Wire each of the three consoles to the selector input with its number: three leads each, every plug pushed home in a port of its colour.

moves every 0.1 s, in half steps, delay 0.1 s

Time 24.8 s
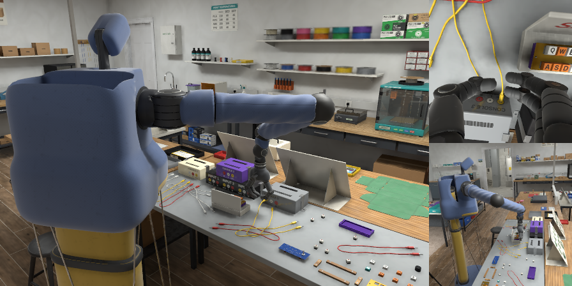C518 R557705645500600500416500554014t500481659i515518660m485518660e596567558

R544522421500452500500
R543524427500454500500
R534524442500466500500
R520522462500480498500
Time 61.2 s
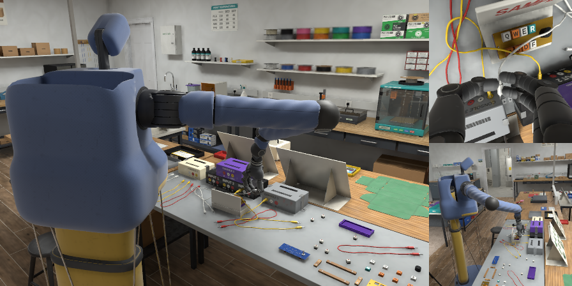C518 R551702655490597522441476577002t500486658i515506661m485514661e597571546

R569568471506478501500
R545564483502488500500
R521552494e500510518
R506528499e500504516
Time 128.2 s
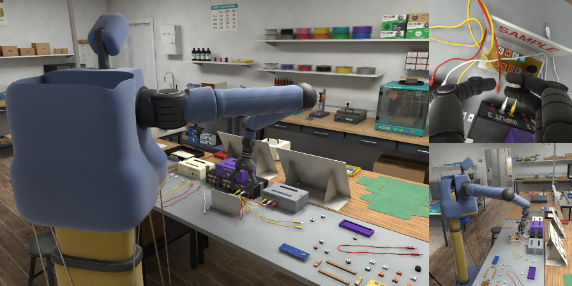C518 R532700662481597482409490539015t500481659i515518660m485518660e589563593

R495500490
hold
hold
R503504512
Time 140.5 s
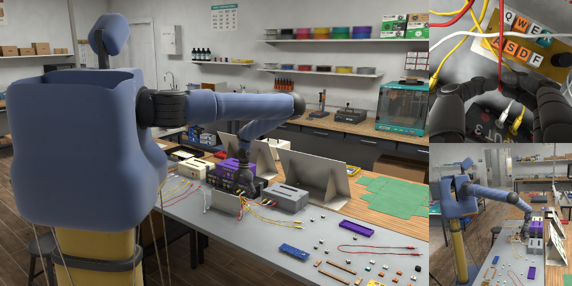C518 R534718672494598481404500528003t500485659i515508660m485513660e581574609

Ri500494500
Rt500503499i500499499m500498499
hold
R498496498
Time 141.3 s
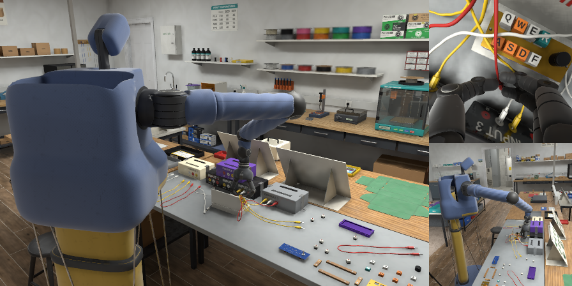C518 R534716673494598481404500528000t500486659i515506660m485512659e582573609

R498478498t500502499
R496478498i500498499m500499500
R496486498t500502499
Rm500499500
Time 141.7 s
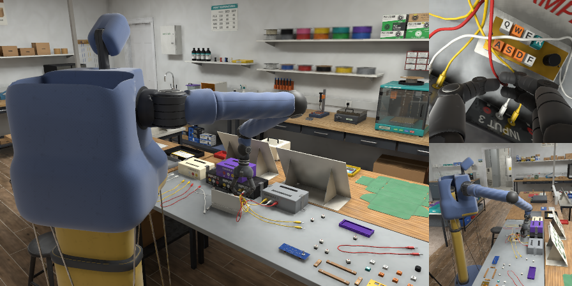C518 R534713672494598481404500528000t500488658i515506660m485511659e582571608

R498496498m500499500
Rt500502499i500498499m500499500
Rm500499500
hold
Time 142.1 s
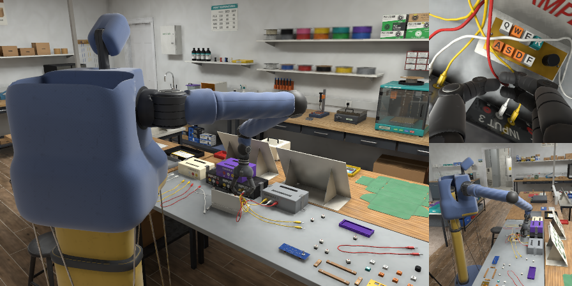C518 R534713672494598481404500528000t500488658i515506660m485510659e582571608

Rm500499500
R500496498
Re498498504
Ri500497499
Rt500502499
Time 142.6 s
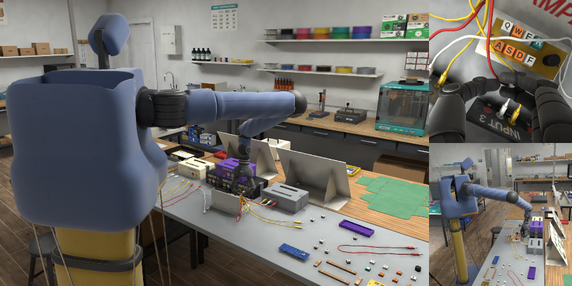C518 R534713672494598481404500528000t500488658i515506660m485509659e582570608

hold
R498488504506500497500t500501499i500499499m500501500
R502474516514500495500t500498500i500504500m500504501
R507476527521500494500t500494500i500510500m500507501
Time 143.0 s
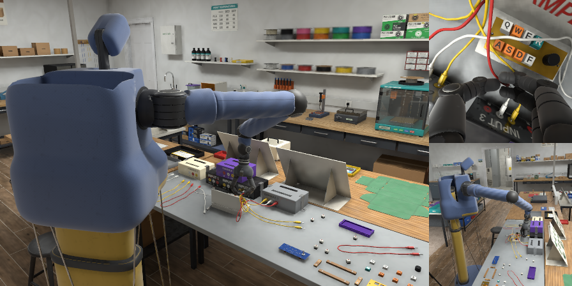C518 R535711674495599484404500528000t500488658i515506660m485509659e583569606

R509494533527500493500t500493501i500511501m500508501
R507504527523500494500i500509500
R501502514
Rt500499500i500502500
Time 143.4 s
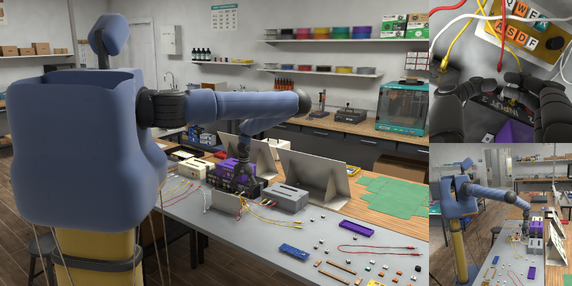C518 R536710680500600499404500528013t500481659i515517660m485517660e585570601

hold
hold
hold
hold
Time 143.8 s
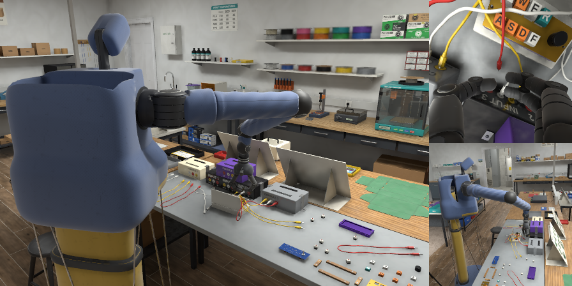C518 R536710681500600500404500528014t500481659i515518660m485518660e586570601

R498496496
hold
hold
hold
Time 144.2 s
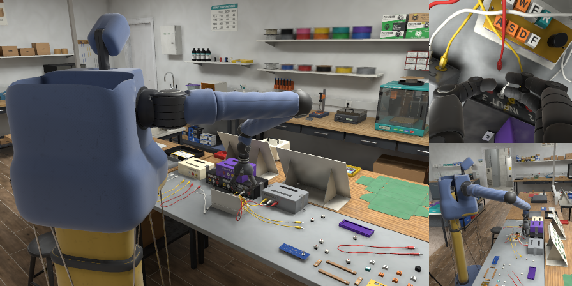C518 R537710680500600500404500528014t500481659i515518660m485518660e586570600

R490482499t500494500i500505500m500506500
R480464500e498486504
R460452502500502500500i500505500e495482513
R444450506500504500500e492480521
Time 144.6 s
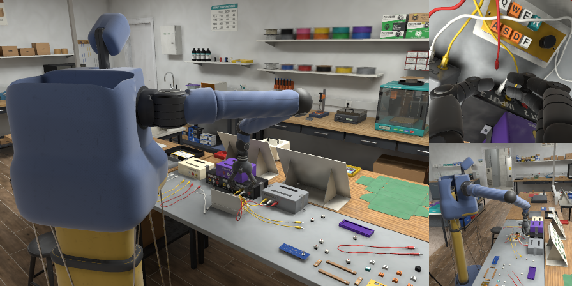C518 R532704681499600500404499528025t500475659i515522660m485523660e585567602

R446464505500504498500
R460478504
R478492500500502500500
hold
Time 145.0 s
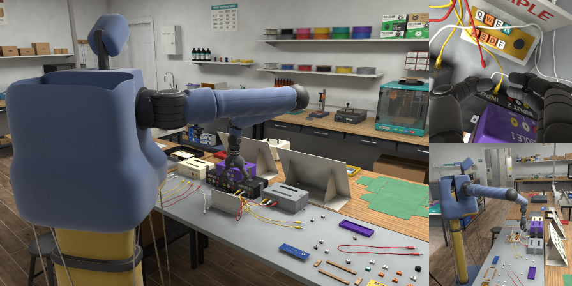C518 R524699682500600501405500531026t500475659i515523660m485524660e584565606

R498498498
hold
hold
hold
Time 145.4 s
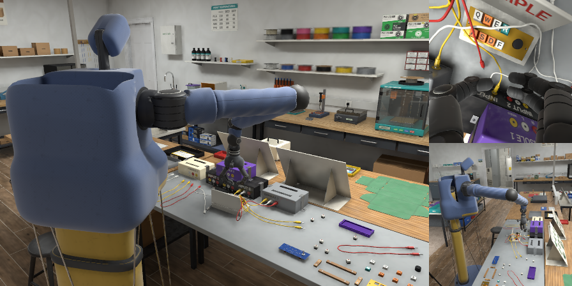C518 R524700682500600501405500531026t500475659i515523660m485524660e584565606

R496496500
hold
hold
hold
R523496490
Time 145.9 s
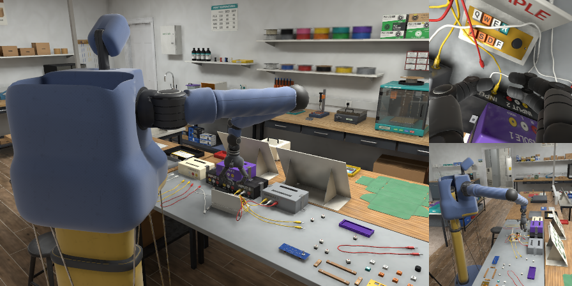C518 R524700682500600500405500531026t500475659i515523660m485524660e583565606

R548494481
R558496478
R554498480
R531498489e508498479
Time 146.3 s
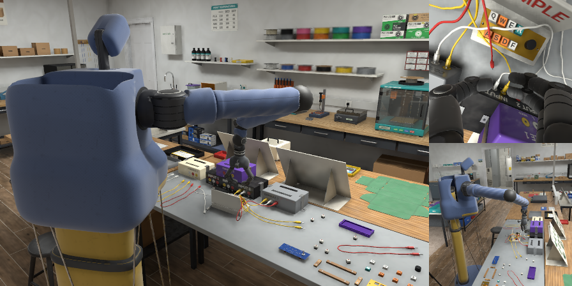C518 R534699679500600501405500531026t500475659i515524660m485524661e588565596

R506498495
hold
R496498498
R498494498500500500500
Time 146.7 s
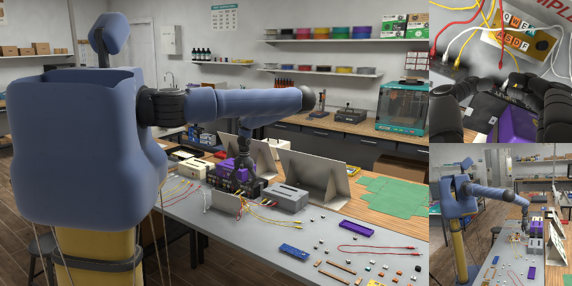C518 R537700678500600500405500531026t500475659i515524660m485524660e588564596

hold
R497506492494502503500
R492522483484506506500
R490536477479508506500
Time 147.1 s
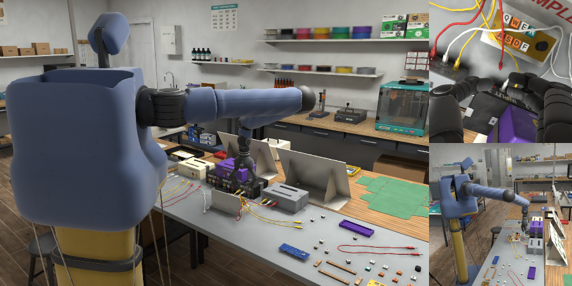C518 R536701676498600497405499532026t500475659i515524660m485524660e587566598

R489544475477508508500
R490544477481506506500
R492538481488504503500e488520523
R495532486e493514513
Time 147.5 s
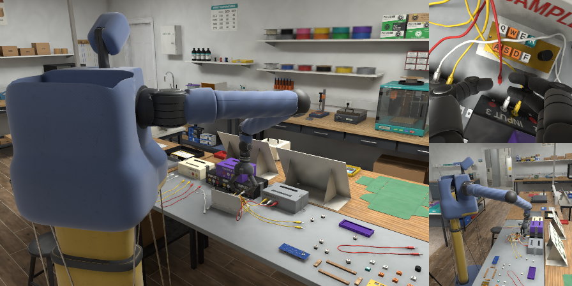C518 R535711671493598482407500537026t500475659i515524660m485524660e584571605

R495526490
R495516494500500500500
R498508496
R498500498
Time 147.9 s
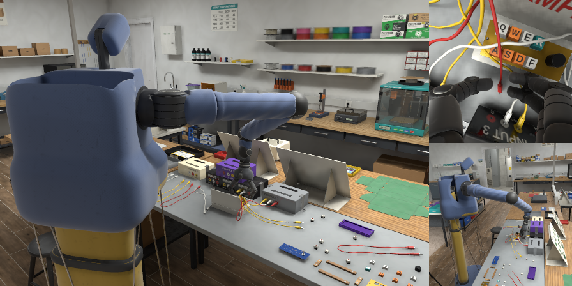C518 R534716670492598481407500537026t500475659i515523660m485524660e583573606

hold
Rt500506500i500495500m500494500
hold
Ri500495500
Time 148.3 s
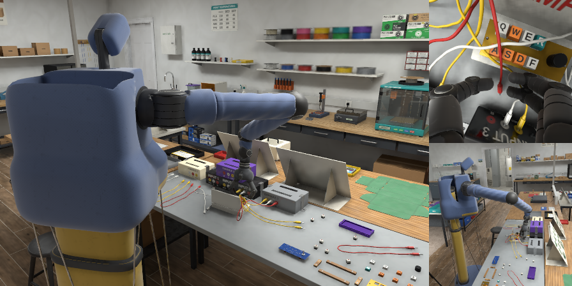C518 R534716670492598481407500537019t500479659i515521660m485520661e583573606

Rt500503500i500495500m500494500
Rt500502500i500495500m500494500
Rt500503500i500495500m500494500
Rt500503500i500495500m500494500
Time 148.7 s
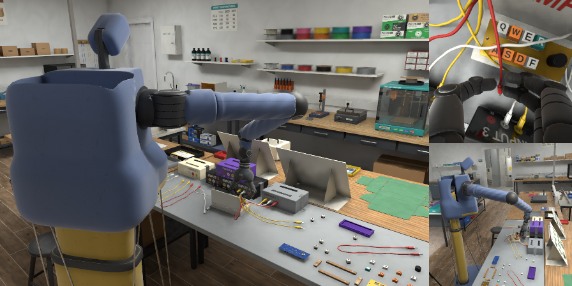C518 R534716670492598481407500537010t500482659i515515660m485513661e583573606

Rt500504500i500495500m500494500
Rt500504500i500495500m500494500
Rt500504500i500495500m500494500
Rt500505500i500495500m500494500
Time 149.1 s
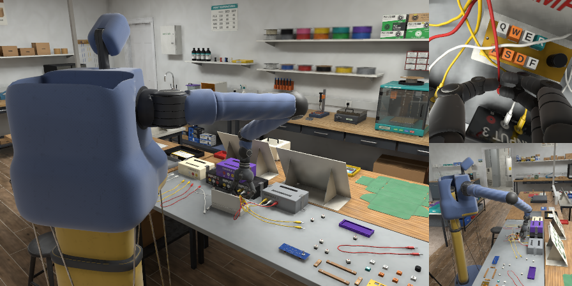C518 R534716670492598481407500537000t500487659i515510660m485507661e583573606

Rt500505499i500494499m500496499
Rt500505499i500494499
Rt500505499
hold
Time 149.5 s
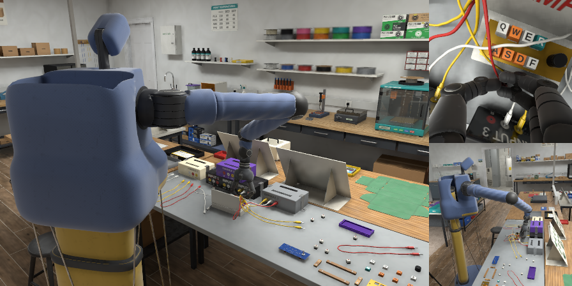C518 R534716670492598481407500537000t500490659i515506661m485504661e583573606

Rt500505499i500498499
Rt500502498i500497498m500498499
Rt500503497i500496497m500497498
R498494498m500496498
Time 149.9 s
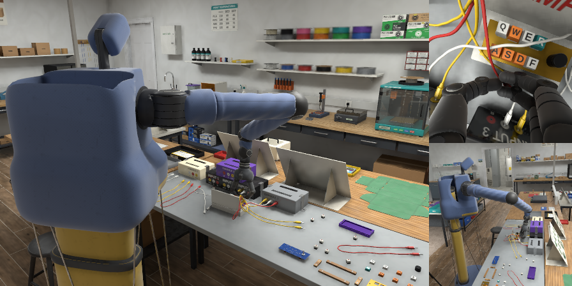C518 R534716670492598481407500537000t500491659i515506661m485504661e583573606

R498488498t500503498
R498482498
R498478498
R498480498
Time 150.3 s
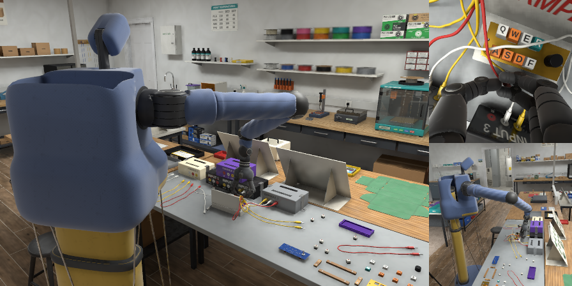C518 R534714670492598481407500537000t500491659i515506661m485503660e584571605

hold
hold
hold
R498474502504500498500
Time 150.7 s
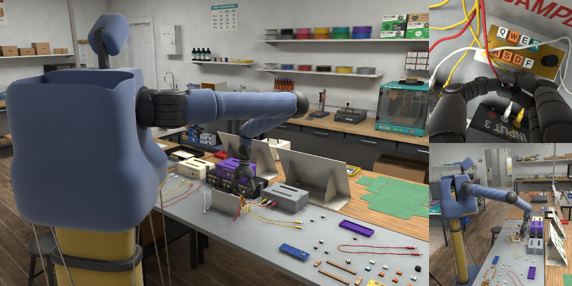C518 R534713670492598481407500537000t500491659i515506661m485503660e584571605

R500450504506500497500
R501434506508500497500e512472477
R501432506510500497500e514468477
R501430510510500495500
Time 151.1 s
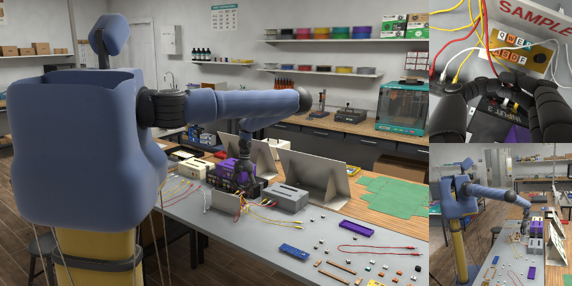C518 R535700672494599487407500537000t500491659i515506661m485503660e586565599

R501430510510500495500
R501430510510500497500
R503430506510500497500
R504428498510506495500e511476465
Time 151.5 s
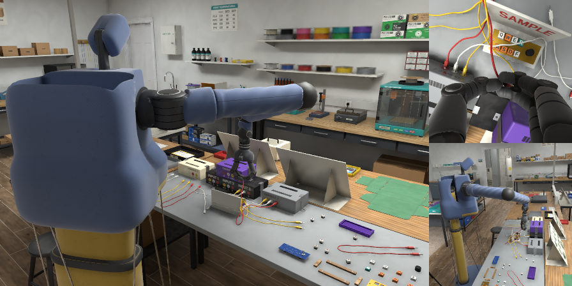C518 R536685674497600495407499537000t500491659i515506661m485503660e589559592

R502432484508516495500i500496498e514476458
R506448455506530497500
R509470429504544498500
R511488412500552498500
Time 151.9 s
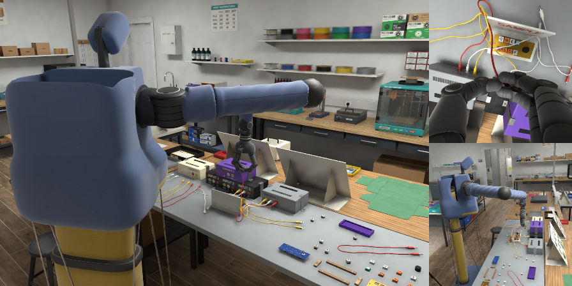C518 R538675665500600501418500557000t500491659i515506661m485503660e593557578

R511492410498554500500
R509498409498556500500
R507500407500556500500
R507498409500554500500
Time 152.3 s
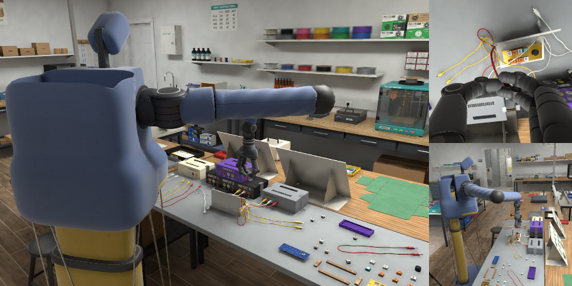C518 R541674645500600501449499586000t500491659i515506661m485503660e596560558

R509498409498554500500
R511498408498554500500
R509498409498554500500
R509498409498556502500
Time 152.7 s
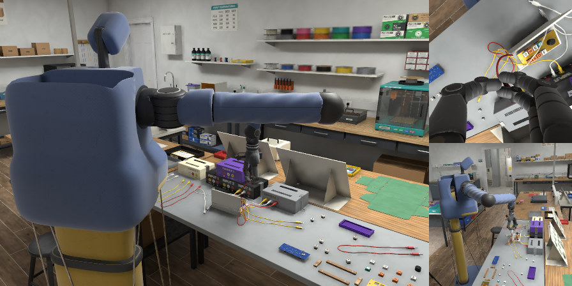C518 R543674625501600500488500599000t500491659i515506661m485503660e597563537

R509498409500556500500e484520385
R509498407500554500500e478524384
R509502409498554500500e475528388
R508518417498550500500
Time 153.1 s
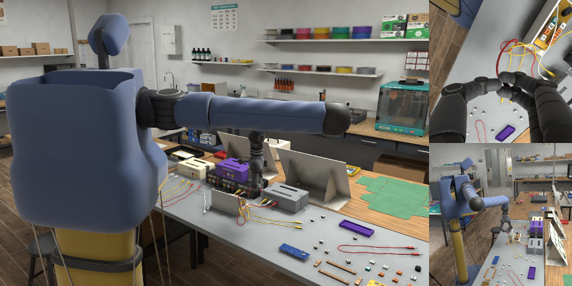C518 R546675605500600501530499595000t500491659i515506661m485503660e593568512

R507540429498542500500
R505564451498528500500
R502580478500514500500
R499586492
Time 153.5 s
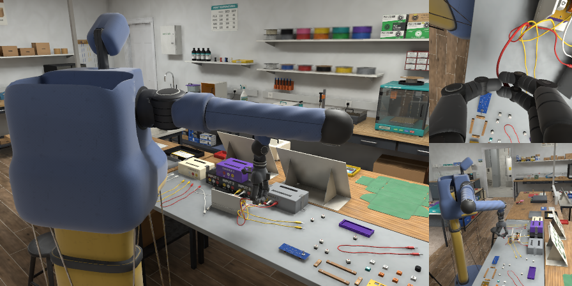C518 R547688595500600500551500586000t500491659i515506661m485503660e590569503

R498586498e506500523
R492584503e510502537
R484578506e511502549
R475568511
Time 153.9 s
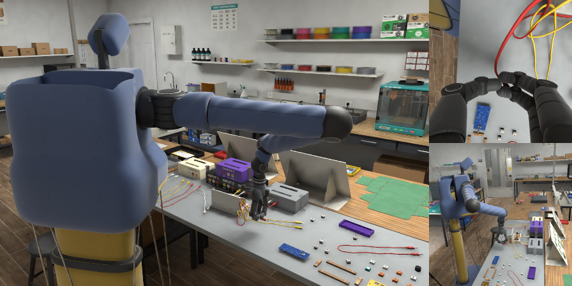C518 R546708595500600499551501586000t500491659i515506661m485503660e593569514

R470558517
R468548517
R470540517
R475534513
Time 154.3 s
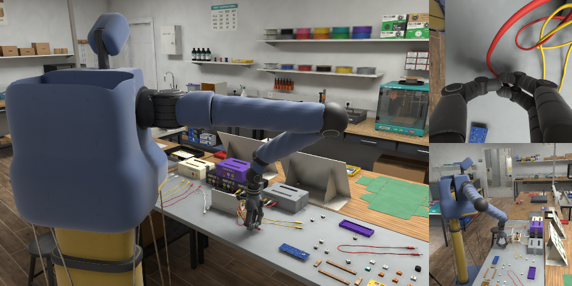C518 R540720599500600499551501586000t500491659i515506661m485503660e596570531

R483526508e501512526
R490512503e499510506
Re498504496
hold
